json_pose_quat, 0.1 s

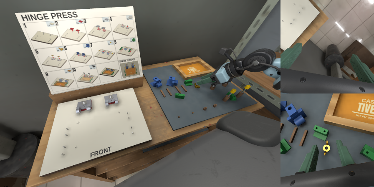R 441 -500 58, 56 22 -80, 36 -93 -1, 41. L 399 308 242, -1 0 -100, -42 91 0, 110. Base. Head -25 48. Camera 199 -33 418, 61 -28 -74, -42 -91 0
{"right": {"position": [0.441, -0.500, 0.058], "rotation": [0.060, -0.932, -0.172, -0.312], "gripper": 0.041}, "left": {"position": [0.399, 0.308, 0.242], "rotation": [0.003, 0.213, -0.977, -0.001], "gripper": 0.110}, "base": [0.000, 0.000, 0.000], "head": [-0.435, 0.838]}

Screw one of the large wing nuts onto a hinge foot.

{"right": {"position": [0.445, -0.497, 0.059], "rotation": [0.018, -0.983, -0.088, -0.163], "gripper": 0.031}, "left": {"position": [0.399, 0.308, 0.241]}}
